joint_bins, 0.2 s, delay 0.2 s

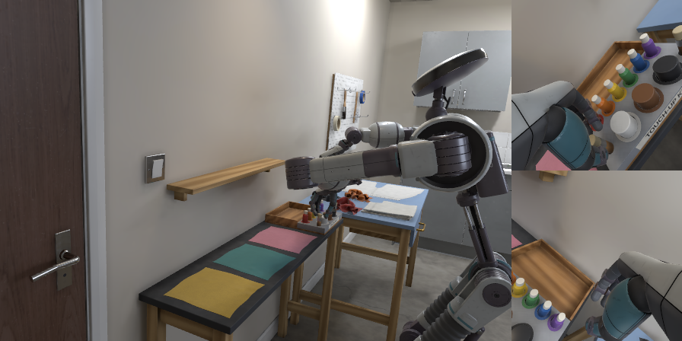R joints 102 89 -84 111 78 -50 17, 630 -515 1032, 0 0 -100, 99 17 0, 28, tips 21 33 153, 30 82 154, 6 82 154. L joints 97 4 -100 107 34 -94 86, 559 -240 894, 8 18 -98, -96 28 -2, 28, tips 21 -33 153, 30 -82 155, 6 -82 154. Torso joints 488. Base. Camera 51 1520 1437, 44 -88 -19, -89 -46 6

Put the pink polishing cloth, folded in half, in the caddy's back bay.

128 128 128 128 128 128 128 62 128 128 128 128 128 128 128 128 128 132 129 133 131 133 124 126 61 128 128 128 128 128 128 128 128 128 128 128 128 128
